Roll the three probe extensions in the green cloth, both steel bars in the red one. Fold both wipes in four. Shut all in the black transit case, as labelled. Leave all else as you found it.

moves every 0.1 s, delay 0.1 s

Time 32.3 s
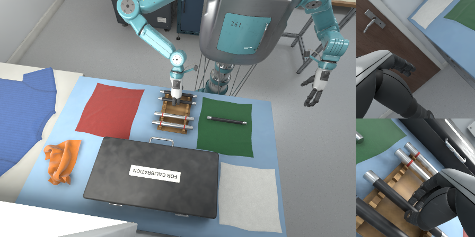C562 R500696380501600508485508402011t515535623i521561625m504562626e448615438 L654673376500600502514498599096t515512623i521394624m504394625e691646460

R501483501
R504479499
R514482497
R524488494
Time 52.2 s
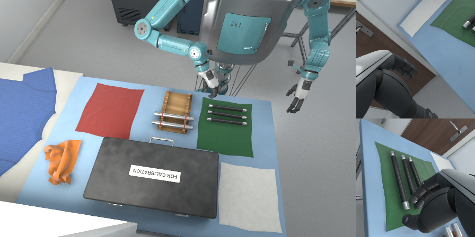C562 R540687386502600498560497420023t515528624i521566625m505566625e462644444 L636684370500600500521500598080t516500624i521405625m504405625e683655450

R500506500 L478509499500507500500t500495500i500505500
R500506500 L478507500500512500500t500493500i500506500m500505500
R500506500 L478506502499514501500i500505500m500505500
R500507500 L477505504499514501500t500496500i500507500m500505500
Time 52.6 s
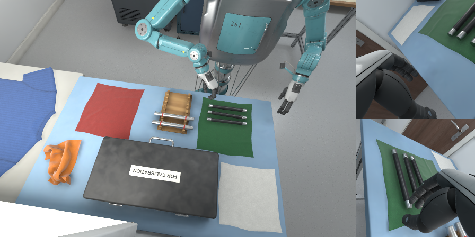C562 R540690386502600497560497420023t515528624i521566625m505566625e462645445 L627688370500600500534500594067t516494624i521412625m504412625e681657446

R500507500 L477504505500514501500t500496500m500505500
R500506500 L477504505500514500500t500494500i500505500m500505500
R500506500 L477505505500514500500t500496500i500505500m500505500
R500506500 L477504505499514501500t500494500i500505500m500507500
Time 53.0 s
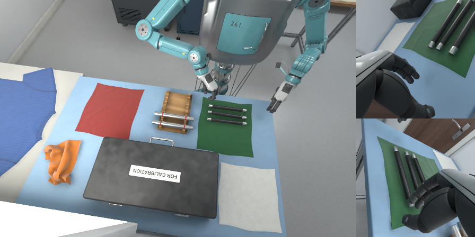C562 R540693386502600498560497420023t515528624i521566625m505566625e463646445 L617690372500600499553500585055t516488625i521419625m504418625e680658442

R500506500 L477504505499514501500i500505500
R500507500 L477504505500514501500t500494500i500505500m500505500
R500507500 L478505504500514501500t500491500i500505500m500505500
R500506500 L479505504500514501500t500494500i500505500m500505500
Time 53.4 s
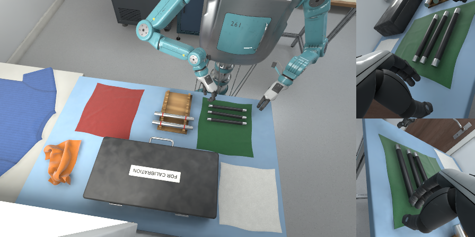C562 R540696386502600498560497420023t515528624i521566625m505566625e463647446 L607692374499600499569502572042t516482625i521425625m504425625e678659437

R500506500 L481507505500512500500i500505500m500505500
R500506500 L483510505499509500500t500496500i500505500m500505500
R500506500 L487513505t499496500i500504500m500504500
R500505500 L491514504t500494499i500504499m500502499
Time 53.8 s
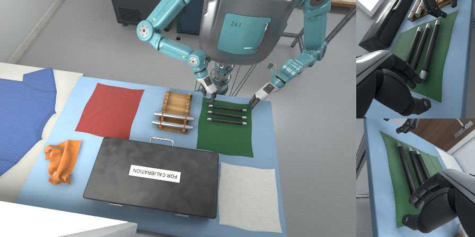C562 R540698386502600498560497420023t515528624i521566625m505566625e464647447 L599695376498600498580502560029t516476625i521431625m504432625e675660435

R500503500 L494512503t501486497i500509498m500505499
R500502500 L496509502t500498500i500501500m500501500
Lt500496499i500503500m500502500
Lt499506501i500496501m500498501
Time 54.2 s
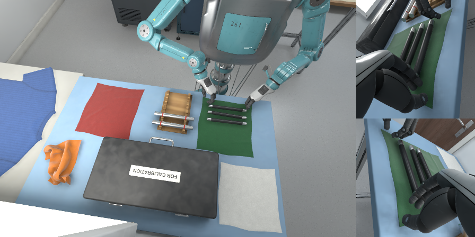C562 R540700386502600497560497420023t515528624i521566625m505566625e464648447 L597700377498600498580502560017t516468623i521437625m504435625e673662437

hold
hold
R500501500 L500501500
R500503500 L500502500
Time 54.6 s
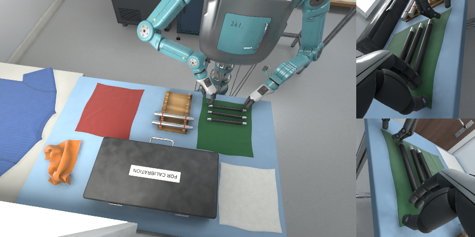C562 R540700386502600497560497420023t515528624i521566625m505566625e464648447 L597700377498600498580502560023t515472624i521434625m504433626e673662437

R500505500 L500504500
R500506500 L500506500
R500506500 L500506501
R500505500m499501501 L500507501
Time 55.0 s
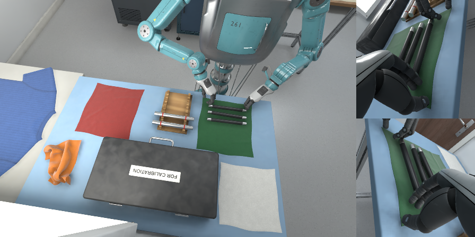C562 R540701386502600497560496420023t515528624i521566625m505565625e464648447 L596701377498600497580504560023t515472624i521434625m505435625e673662437

hold
L501506500502500499500m499497501
hold
Lm499496501
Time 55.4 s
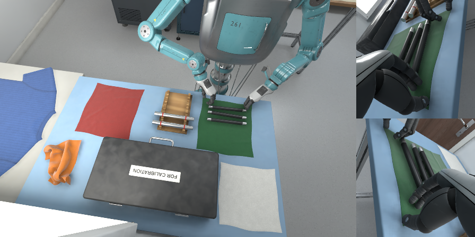C562 R540702386502600497560497420023t515528624i521566625m504566626e465649447 L596701378497600497580504560023t515472624i521434625m504436624e673662437

Rt500499501 Lm499496501
Lm499495502
Lm500495502
Rt500499500
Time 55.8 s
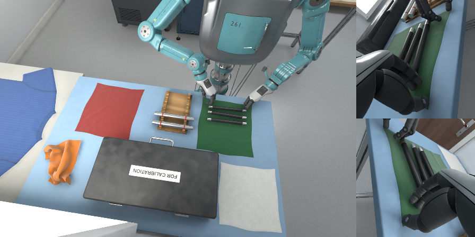C562 R540702386502600497560497420023t515528625i521566625m504566626e465648447 L596701378497600497580504560023t515473624i521434625m504435624e673662437

Lm500495502
hold
hold
L502506501m500497501
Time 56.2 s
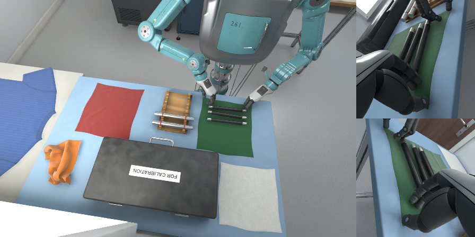C562 R540702386502600497560497420024t515528624i521566625m504566626e465649447 L596701378497600497580504560024t515473624i521434625m504434625e673662438

R499502499 Lt501496499i500503499m500499500
Rt500499500 L503506502t501492499i500505499m500502500
L503506502t501488497i500507498m500503499
R499502500 L503505501i500506499
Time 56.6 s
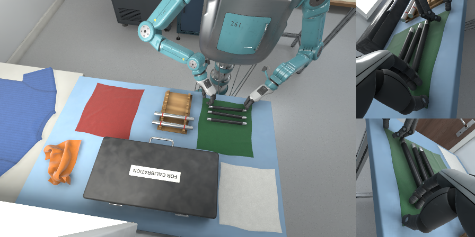C562 R540702386502600498560497420024t515527624i521566625m504566626e465649447 L597701378497600497580504560016t516467623i521437624m504435624e674661438

Lt499506501i500496501m500498501
Rt500499500 Lt499510503
hold
Lt500507502i500496501
